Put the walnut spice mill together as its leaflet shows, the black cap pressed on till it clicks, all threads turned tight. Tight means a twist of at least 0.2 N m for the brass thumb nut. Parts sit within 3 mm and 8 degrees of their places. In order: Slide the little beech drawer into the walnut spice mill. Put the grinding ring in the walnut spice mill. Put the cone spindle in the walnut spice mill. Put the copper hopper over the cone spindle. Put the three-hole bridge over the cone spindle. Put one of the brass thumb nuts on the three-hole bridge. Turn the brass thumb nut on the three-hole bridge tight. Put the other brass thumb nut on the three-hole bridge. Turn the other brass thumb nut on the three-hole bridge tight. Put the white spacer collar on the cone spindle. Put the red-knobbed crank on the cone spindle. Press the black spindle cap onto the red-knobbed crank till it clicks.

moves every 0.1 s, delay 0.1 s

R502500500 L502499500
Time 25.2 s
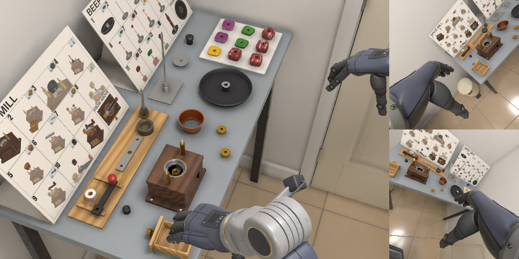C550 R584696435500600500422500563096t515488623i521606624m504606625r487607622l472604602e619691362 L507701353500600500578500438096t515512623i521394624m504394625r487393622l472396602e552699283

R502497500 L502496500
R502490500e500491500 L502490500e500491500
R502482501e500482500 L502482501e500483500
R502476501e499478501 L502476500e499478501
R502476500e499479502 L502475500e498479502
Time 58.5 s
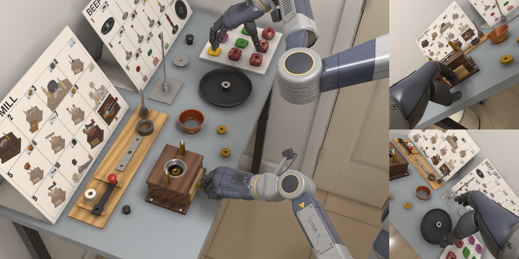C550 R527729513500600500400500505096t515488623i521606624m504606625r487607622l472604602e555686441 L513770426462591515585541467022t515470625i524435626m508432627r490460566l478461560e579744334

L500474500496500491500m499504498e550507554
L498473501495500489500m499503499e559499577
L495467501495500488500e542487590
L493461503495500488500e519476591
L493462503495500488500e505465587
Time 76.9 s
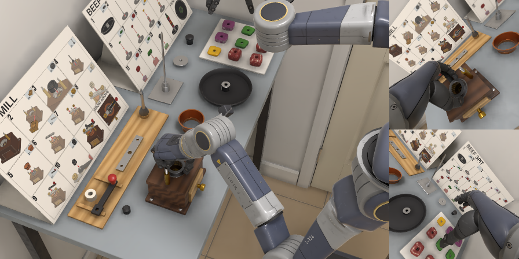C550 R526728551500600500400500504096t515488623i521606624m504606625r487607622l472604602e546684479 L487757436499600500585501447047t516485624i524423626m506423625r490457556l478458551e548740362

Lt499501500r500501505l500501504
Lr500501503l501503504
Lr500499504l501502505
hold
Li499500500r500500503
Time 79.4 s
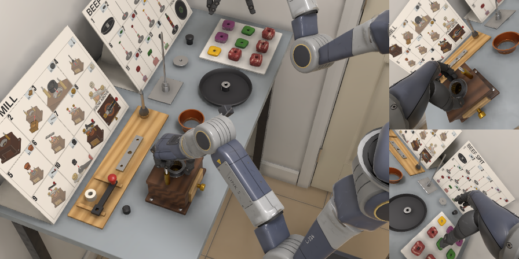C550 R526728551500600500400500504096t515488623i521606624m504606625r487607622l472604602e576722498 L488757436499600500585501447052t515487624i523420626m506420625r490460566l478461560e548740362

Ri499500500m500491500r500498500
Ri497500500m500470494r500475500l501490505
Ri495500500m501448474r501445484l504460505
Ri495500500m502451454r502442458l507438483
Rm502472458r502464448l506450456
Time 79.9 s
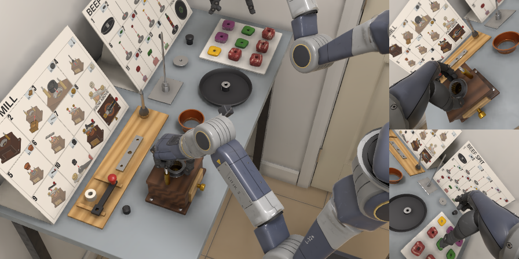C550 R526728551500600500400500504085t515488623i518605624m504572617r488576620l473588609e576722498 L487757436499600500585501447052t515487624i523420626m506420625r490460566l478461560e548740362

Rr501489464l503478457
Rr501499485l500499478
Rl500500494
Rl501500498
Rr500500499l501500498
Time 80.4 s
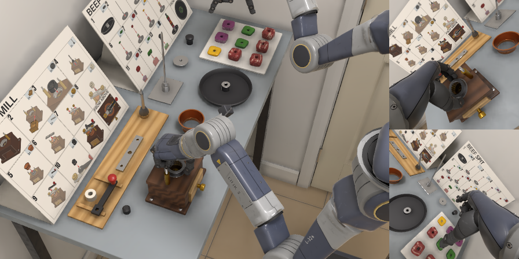C550 R526728551500600500400500504072t515488623i515605624m506544575r490540567l479538563e576722498 L487757436499600500585501447052t515487624i523420626m506420625r490460566l478461560e548740362

hold
Rl500500498
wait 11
R498499493t500508502i500486502 L501490499
R494498486t500512502i500483502 L500480499
R489498478t500512501i500485501 L500469496
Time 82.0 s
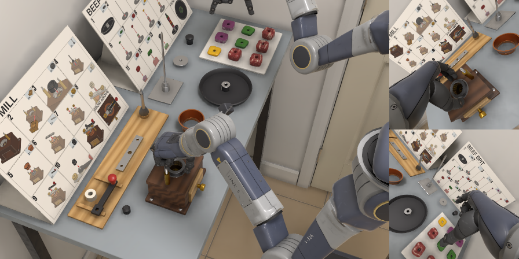C550 R525728549500600500400500504063t515492624i515597625m506544575r490540566l479539560e576722497 L487754436499600500585501447052t515487624i523420626m506420625r490460566l478461560e547740362

R484497472t500510500i500489500 L499462491
R481496468t500509500i500489500 L497464479500502500500
R480497465t500510500i500489500 L494471466500503500500e490494487
R478497464t500510500i500489500 L492481457500503499500
R477496465t500509500i500487500 L492489453500504499500
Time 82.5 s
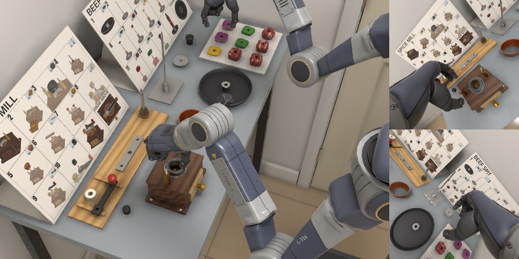C550 R515727533500600500400500504036t515509625i515577626m506544575r490540566l479539560e574725489 L485737425499600500583501445052t515487624i523420626m506420625r490460566l478461560e540736361

R477496466t500509500i500494500 L492492451500504500500
R476497467500499500500t500509500i500494500 L491492452500503500500
R475497468t500510500 L491493453499503499500
R474497469t500503499i500494499 L491493453499504500500
R473497470t501513496i502485495m500500497r500500498l500501498 L491492452500504500500
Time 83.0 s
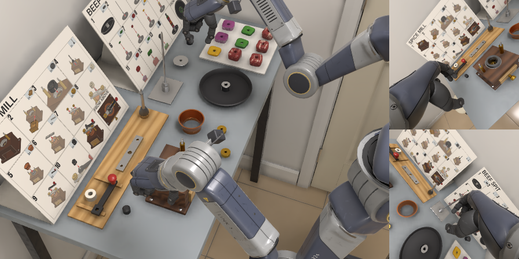C550 R500725514500600500400500503016t515523625i515566626m506544575r490540566l479539560e570726481 L480733398500600500579500439052t515487624i523420626m506420625r490460566l478461560e543736352

R472497471t500503499i500498499m500500499r499500500l500501499 L491492452500503500500
R471500474t500511498i501493498m500500499r500500499l500500498 L492492454500503499500e496492481
R470504477t501516496i502488496m500500497r500500497l500500497 L493493459500503499500e495492481
R470512481t502519494i503483493l501500497 L495494468499503500500
R471520485t499492503i498512504m500500502r500500502l500500502 L497496478
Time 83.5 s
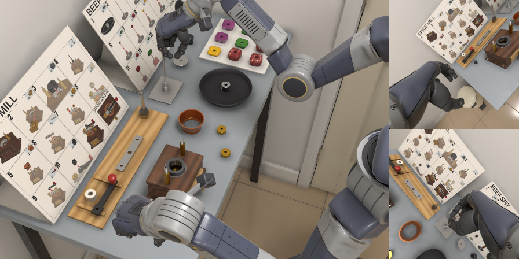C550 R483726500500600500400500503000t516539621i517550621m507544571r490540563l478539557e564722476 L474729373500600501575500434052t515487624i523420626m506420625r490460566l478461560e543734342

R472524489i498515504m500499503r500500502l500500502 L499497490
R473524493t499490503m500500502r500500502 L501498498500500500500
R476521497m500500501r500500501l500500501
R480517500
R485513502
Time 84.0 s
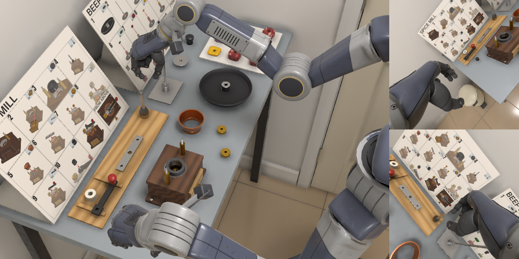C550 R467738495501600500400501503010t515529624i515565625m507543574r490540565l478539559e561719473 L474728369500600500574500433052t515487624i523420626m506420625r490460566l478461560e542732340

R489509503
R495505502l501500500
hold
hold
R502499501
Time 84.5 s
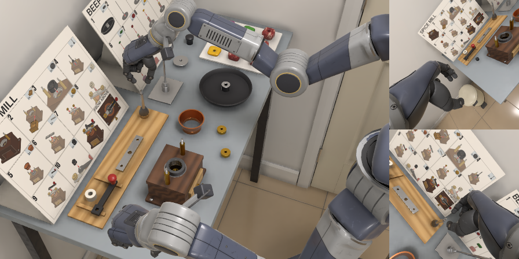C550 R463742495500600500400500503010t515529624i515565625m507543574r490540566l479539559e559716474 L474728369500600500574500433052t515487624i523420626m506420625r490460566l478461560e542733340

L501500500
hold
R502499501
R502499502
hold
hold
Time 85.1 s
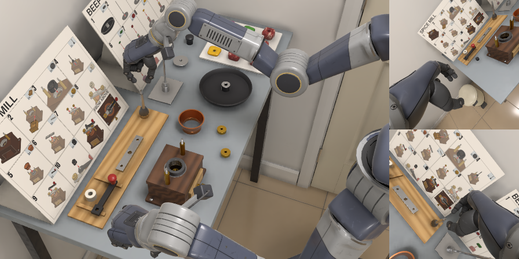C550 R463742496500600500400500503010t515529624i515565625m507543574r490540566l479539559e559716474 L474728369500600500574500433052t515487624i523420626m506420625r490460566l478461560e542733340

hold
hold
R501499501
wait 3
R502500500500500499500
hold
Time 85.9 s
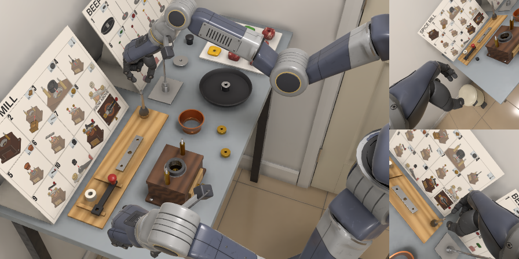C550 R463742496500600500400500503010t515529624i515565625m507543574r490540566l479539559e559716474 L474728369500600500574500433052t515487624i523420626m506420625r490460566l478461560e542733340

hold
R501506500
R501514500500501501500
R502518500
R502518501
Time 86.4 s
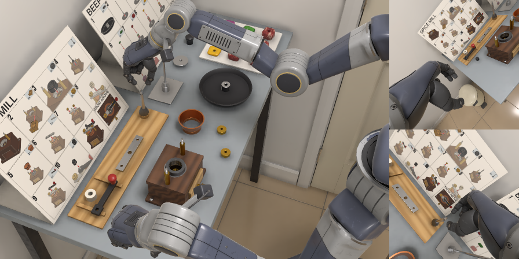C550 R463745496500600500400500503010t515529624i515565625m507543574r490540566l479539559e559717474 L474728369500600500574500433052t515487624i523420626m506420625r490460566l478461560e542733340

R501517501
R501516500
R502514500
R502512500
R502507501
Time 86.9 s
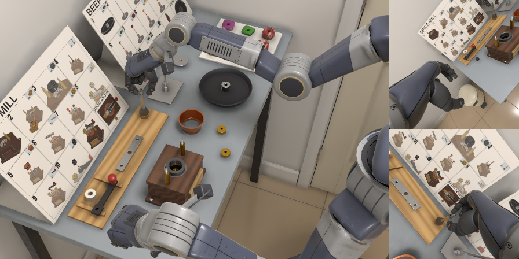C550 R463755496500600500400500504010t515529624i515565625m507543574r490540566l479539559e561719474 L474728369500600500574500433052t515487624i523420626m506420625r490460566l478461560e542733340

R501502501
hold
Rt500505500i500497500
R502499500i500496500
Rt500505500i500496500
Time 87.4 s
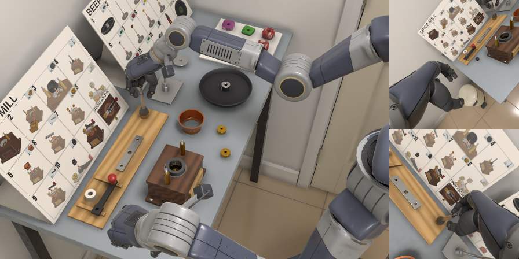C550 R463757496500600500400500504009t515530625i515564625m507543574r490540566l479539559e561720474 L474728369500600500574500433052t515487624i523420626m506420625r490460566l478461560e542733340

Rt500505500i500496500
Rt500505500i500496500
Rt500505500i501495500
Rt500505500i500499500
Rt500506498i501494498
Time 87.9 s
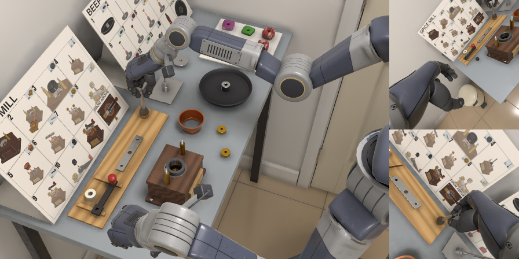C550 R463757496500600500400500504000t515537625i516559626m507543574r490540566l479539559e562720474 L474728369500600500574500433052t515487624i523420626m506420625r490460566l478461560e542733340

Rt501511495i502488495m500500497r500500498l500500498
Rt502516493i503482493r500500497
Ri503484494m500500497r500500497l501500497
Rm500500497r500500497
Rm500500497r500500497l501501498
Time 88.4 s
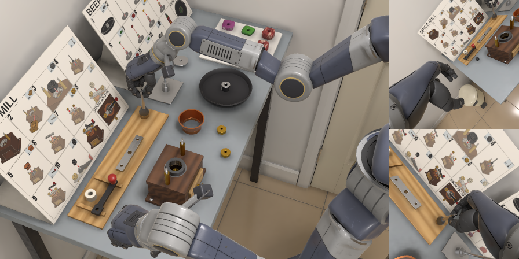C550 R463757496500600500400500504000t515538624i516557625m507544571r490540563l479539557e562720474 L474728369500600500574500433052t515487624i523420626m506420625r490460566l478461560e542733340

Rm500500497r500500497l500500498
hold
Rm500500497r500501497l500500498
hold
Rm500500497l500501498
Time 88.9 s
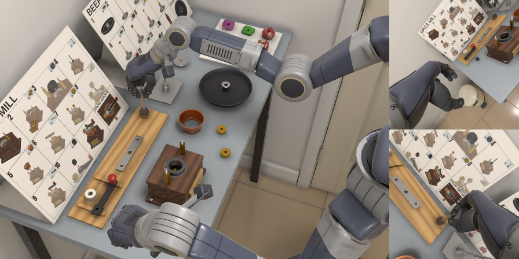C550 R463757496500600500400500504000t515539624i517558625m507544566r490540559l479540553e562720474 L474728369500600500574500433052t515487624i523420626m506420625r490460566l478461560e542733340

Rm500500497r500501498
hold
hold
R501489499m500501499r499501499l500501499
R501478497
